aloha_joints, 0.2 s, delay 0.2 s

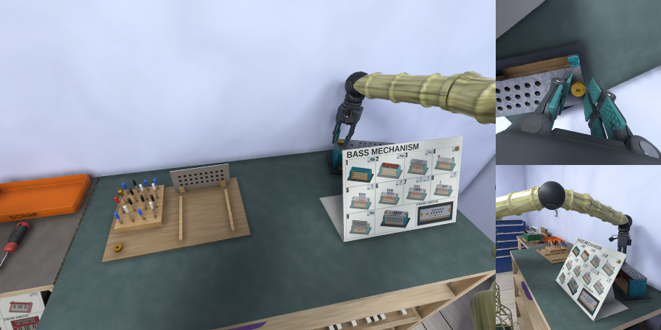R joints 109 43 50 66 -65 -73 -125, 910 -470 133, -1 0 -100, 65 76 -1, 31. Torso joints 687. Base. Head -5 41. Camera 135 -8 694, 75 -7 -65, -9 -100 0
[1.907, 0.747, 0.874, 1.156, -1.140, -1.278, -2.175, 0.28, 0.687, 0.000, 0.000, 0.000, -0.091, 0.712]

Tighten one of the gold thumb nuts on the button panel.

[1.878, 0.765, 0.939, 1.157, -1.186, -1.303, -2.799, 0.10, 0.687, 0.000, 0.000, 0.000, -0.091, 0.712]
